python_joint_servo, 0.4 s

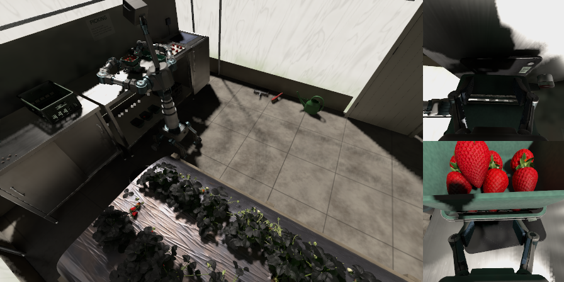R joints 100 50 -81 79 -50 81 -65, 569 -197 264, -7 70 -71, 100 9 -1, 76. L joints 112 26 -99 89 125 -48 148, 555 -60 265, 5 -70 -71, 100 9 -1, 77. Torso joints 246. Base. Camera -1263 1242 1360, 32 -57 -76, -87 -49 -1
right.servo_j([1.744, 0.871, -1.419, 1.386, -0.872, 1.417, -1.139])
right.gripper.move(0.076)
left.servo_j([1.956, 0.462, -1.720, 1.557, 2.184, -0.839, 2.577])
left.gripper.move(0.077)
torso.move(0.246)
base.move(0.000, 0.000, 0.000)

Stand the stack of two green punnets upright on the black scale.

right.servo_j([1.691, 0.899, -1.413, 1.317, -0.874, 1.452, -1.244])
left.servo_j([1.920, 0.359, -1.752, 1.496, 2.170, -0.768, 2.581])
left.gripper.move(0.076)
torso.move(0.248)
